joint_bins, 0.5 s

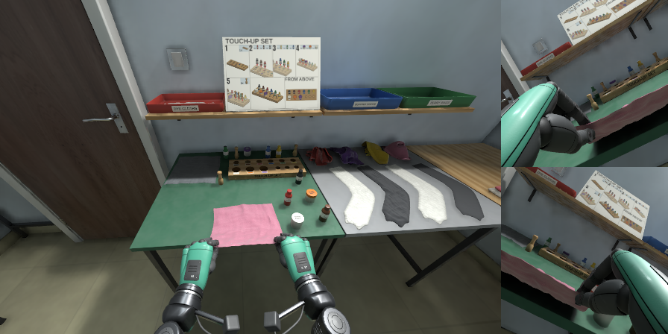R joints -10 36 -36 127 -62 -36 87, 426 -79 817, 68 23 -70, 71 5 71, 0, tips 14 43 125, 16 52 126, 6 45 63, -10 43 56, -22 41 51. L joints -15 34 -36 129 -69 -43 91, 414 103 818, 71 -13 -69, -70 -5 -71, 0, tips 15 -39 125, 16 -53 126, 6 -45 63, -10 -43 56, -22 -42 51. Torso joints 231. Base. Head 0 28. Camera 153 0 1298, 81 0 -59, 0 -100 0

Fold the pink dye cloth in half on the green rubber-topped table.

151 136 122 139 198 105 82 0 128 128 128 128 128 128 128 128 128 128 128 128 128 128 128 142 130 131 142 194 114 81 0 128 128 128 128 128 128 128 128 128 128 128 128 128 128 128 128 128 128 128 128 128
